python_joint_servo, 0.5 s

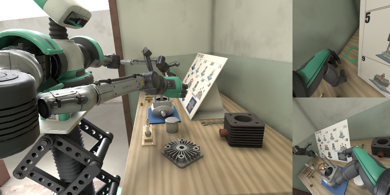R joints 83 66 -89 127 69 -17 83, 442 -11 169, -14 87 -47, 99 16 0, 96, tips 15 -12 123, 21 106 124, 4 106 125, -13 107 122, -28 104 102. L joints 47 73 -46 98 38 -78 87, 528 492 43, 10 -1 -100, -49 -87 -4, 12, tips 18 -28 106, 17 -66 108, 6 -44 74, -10 -40 66, -21 -39 59. Torso joints 249. Base. Camera 387 -666 347, -5 95 -30, 100 2 -9
right.servo_j([1.457, 1.156, -1.549, 2.222, 1.207, -0.294, 1.441])
right.gripper.move(0.096)
right.move_thumb(0.015, -0.012, 0.123)
right.move_index(0.021, 0.106, 0.124)
right.move_middle(0.004, 0.106, 0.125)
right.move_ring(-0.013, 0.107, 0.122)
right.move_little(-0.028, 0.104, 0.102)
left.servo_j([0.821, 1.282, -0.797, 1.716, 0.665, -1.364, 1.523])
left.gripper.move(0.012)
left.move_thumb(0.018, -0.028, 0.106)
left.move_index(0.017, -0.066, 0.108)
left.move_middle(0.006, -0.044, 0.074)
left.move_ring(-0.010, -0.040, 0.066)
left.move_little(-0.021, -0.039, 0.059)
torso.move(0.249)
base.move(0.000, 0.000, 0.000)

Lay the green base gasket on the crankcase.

right.servo_j([1.457, 1.155, -1.549, 2.221, 1.209, -0.294, 1.439])
left.servo_j([0.790, 1.349, -0.786, 1.642, 0.822, -1.029, 1.122])
left.move_index(0.017, -0.066, 0.107)
left.move_ring(-0.010, -0.040, 0.065)
